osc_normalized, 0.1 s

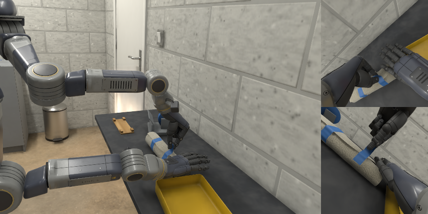R 591 -120 -8, 45 13 -88, 85 24 47, 29, tips 55 104 75, 27 143 97, 4 153 102, -18 145 97, -40 121 88. L 582 -43 82, -19 5 -98, -98 -7 19, 0, tips 14 -40 125, 16 -53 126, 6 -44 66, -10 -41 59, -21 -40 54. Base. Camera 257 -754 483, 34 88 -32, 94 -34 5

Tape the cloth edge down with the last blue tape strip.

[0.000, 0.000, 0.000, 0.000, 0.000, 0.000, 0.38, 0.000, 0.000, 0.000, 0.000, 0.000, 0.000, 0.000, 0.000, 0.000, 0.000, 0.000, 0.000, 0.000, 0.000, 0.000, 0.022, 0.002, -0.022, 0.004, 0.062, 0.000, 1.00, 0.000, 0.000, 0.000, 0.000, 0.000, 0.000, 0.000, 0.000, 0.000, 0.000, 0.000, 0.000, 0.000, 0.000, 0.000, 0.000, 0.000, 0.000]
